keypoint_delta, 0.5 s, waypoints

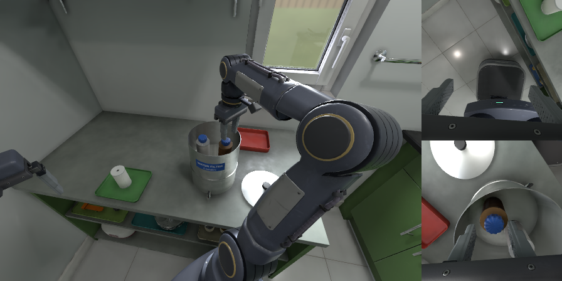R 66 379 461, 0 100 0, -72 0 -69, 46. L -399 341 170, 0 100 0, 74 0 68, 110. Base. Head -43 42. Camera 652, 0 67 74, 100 0 0

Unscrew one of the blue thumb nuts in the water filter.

R492502503501500500498500503 L500500500500500499500500499 B500500500
